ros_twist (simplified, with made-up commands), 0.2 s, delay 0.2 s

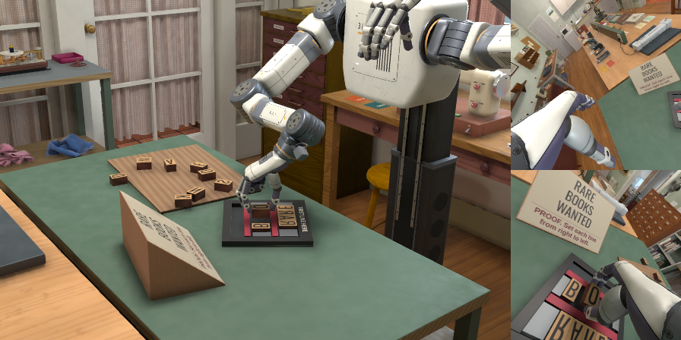R 513 17 63, -1 0 -100, 82 -58 0, 40, tips 15 19 124, 24 73 125, 7 74 125, -10 41 59, -22 40 53. L 478 347 500, 0 0 -100, -100 0 0, 96, tips 15 12 123, 21 -106 124, 4 -106 125, -13 -107 122, -28 -104 102. Base. Camera 1408 1172 744, -56 -74 -37, -80 60 1

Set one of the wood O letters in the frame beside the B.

right_twist: {linear: {x: 0.001, y: 0.002, z: -0.054}, angular: {x: 0.00, y: 0.00, z: 0.00}}
right_gripper: {position: 0.025}
right_thumb: {thumb_x: 0.000, thumb_y: 0.000, thumb_z: 0.000}
right_index: {index_x: 0.000, index_y: 0.000, index_z: 0.000}
right_middle: {middle_x: 0.000, middle_y: 0.000, middle_z: 0.000}
right_ring: {ring_x: 0.000, ring_y: 0.000, ring_z: 0.000}
right_little: {little_x: 0.000, little_y: 0.000, little_z: 0.000}
left_twist: {linear: {x: 0.000, y: 0.000, z: 0.000}, angular: {x: 0.00, y: 0.00, z: 0.00}}
left_gripper: {position: 0.096}
left_thumb: {thumb_x: 0.000, thumb_y: 0.000, thumb_z: 0.000}
left_index: {index_x: 0.000, index_y: 0.000, index_z: 0.000}
left_middle: {middle_x: 0.000, middle_y: 0.000, middle_z: 0.000}
left_ring: {ring_x: 0.000, ring_y: 0.000, ring_z: 0.000}
left_little: {little_x: 0.000, little_y: 0.000, little_z: 0.000}
cmd_vel: {linear: {x: 0.000, y: 0.000}, angular: {z: 0.00}}
